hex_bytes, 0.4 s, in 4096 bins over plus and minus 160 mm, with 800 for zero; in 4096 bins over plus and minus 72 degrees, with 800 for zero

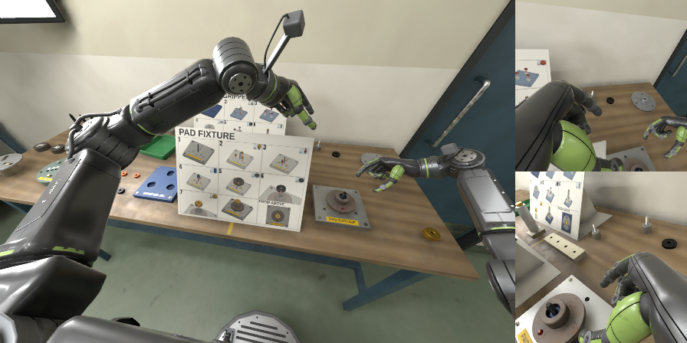R 371 424 396, -71 67 -23, -31 1 95, 40, tips 15 9 124, 15 84 125, 7 44 73, -10 42 63, -21 39 58. L 131 196 401, 72 69 -12, -17 0 -99, 40, tips 15 -9 124, 15 -85 125, 6 -43 74, -10 -40 66, -22 -39 59. Base. Head 10 44. Camera 1430, 0 69 72, 100 0 0

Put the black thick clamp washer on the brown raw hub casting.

77E8216D379B7F185C9538008008008008008008008008008017F181C7FC7FE81280080080080080080095A800800800800800800800800800800800800800800800800800800800800
